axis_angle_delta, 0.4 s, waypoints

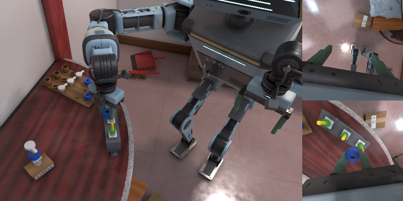R 577 -215 159, 0 -1 -100, -14 99 -1, 33. L 380 206 297, 0 0 -100, 0 -100 0, 110. Base. Camera 961 229 805, -59 -40 -70, -63 77 9

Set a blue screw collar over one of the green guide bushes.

right position: 0.6 3.0 -0.7; rotation: 0.00 0.00 1.00 12.5; gripper: 2.9
left position: 0.0 0.0 0.0
base: 0.0 0.0 0.0
